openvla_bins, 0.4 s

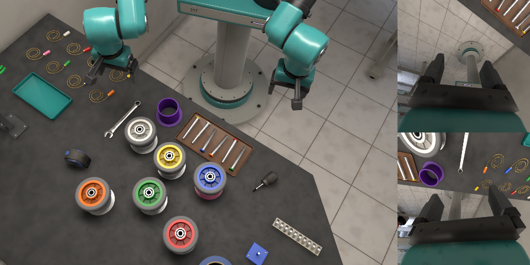R -237 -178 983, -1 42 91, -97 -24 10, 94. L 248 -119 945, -1 42 91, -96 -25 11, 74. Camera 1032, 1 -42 -91

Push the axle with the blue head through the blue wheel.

128 128 128 128 128 128 255 65 161 141 128 136 144 63
